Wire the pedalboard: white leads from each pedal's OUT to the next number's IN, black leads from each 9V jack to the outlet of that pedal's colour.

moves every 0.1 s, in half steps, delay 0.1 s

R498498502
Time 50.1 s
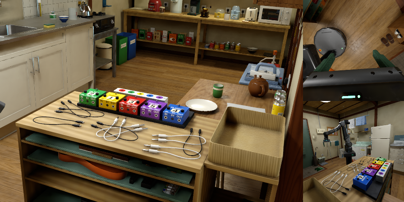C521 R387621443500600500546500411110e333518504

B502498502
B507491509
B514482518
B521474527
B527466535
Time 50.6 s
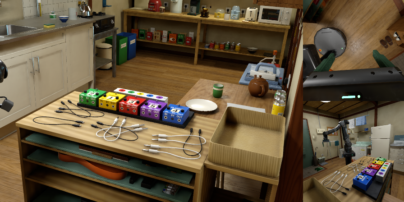C521 R395620444500600500550500413110e337518503

B532460542
B537455547
R502500502 B541452551
B543449554
B543448556
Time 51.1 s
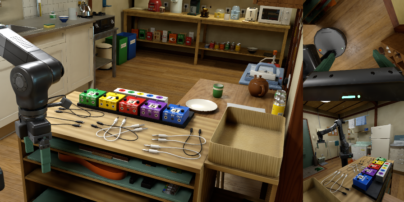C521 R434620451500600500564500423110e365518500

B543449555
B541451553
B538454549
B534459544
B529465537
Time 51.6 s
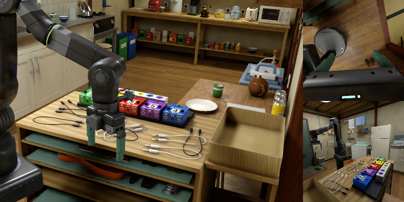C521 R476621468500600500577500437110e400518503

B523471529
B516479521
B509488513
hold
hold
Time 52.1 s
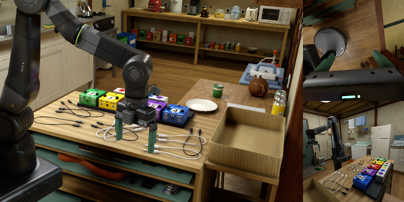C521 R494621478500600500582500443110e417517507

hold
hold
hold
hold
hold
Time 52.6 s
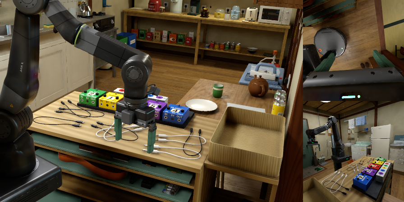C521 R493620478500600500582500443110e417518507

R498492500
R496486503500500500497
R491482518500498498500
R488484539502496498491
R483496569504494499500
R482510591504494499493
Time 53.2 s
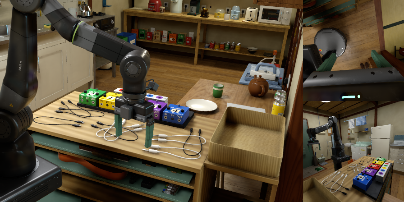C521 R492617482501600501583500445101e413516508

R479520608504492497500
R477524615505490497494
R475526617505490497500
R476528619505490497493
R476528619507490496500
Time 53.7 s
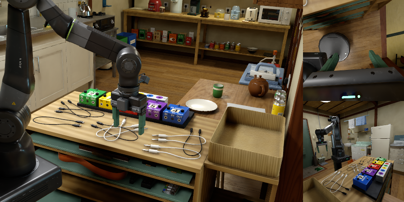C521 R487623510503600504587500451088e407515514

R476528619507490496493
R477526619507490496500
R477526619506490499493
R477528617506490499500
R477528619508490498494
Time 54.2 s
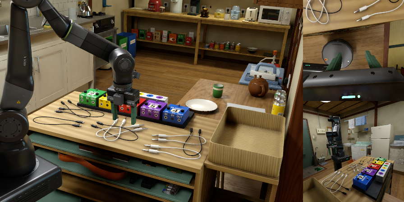C521 R480630541505599509591500459067e406515521

R476528619508492498500
R476526619507492496493
R476528619507490496500
R477526619508490498493
R477528619506490499500
